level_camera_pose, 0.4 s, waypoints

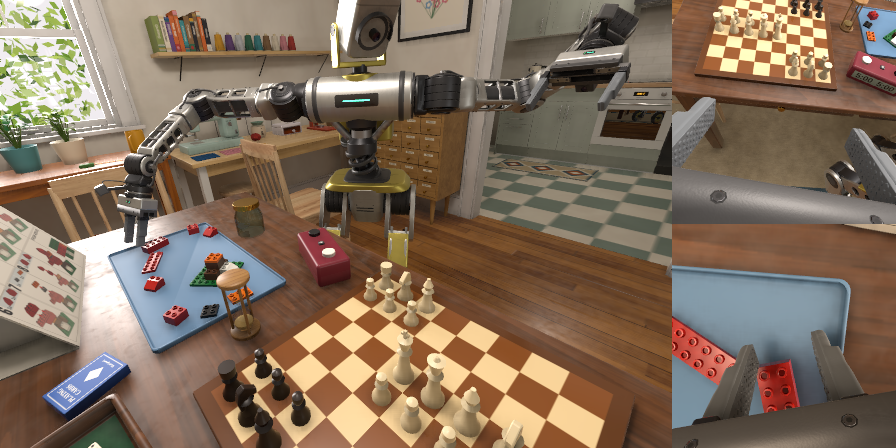R -587 379 754, -20 91 -36, -87 0 49, 46. L 438 76 637, -62 61 -49, -59 4 81, 110. Base. Camera 428, -3 43 90, 100 6 0
R353595438480591464413500549046 L609519409438561451441504581110 B500500500

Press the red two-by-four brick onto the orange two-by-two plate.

R358592443
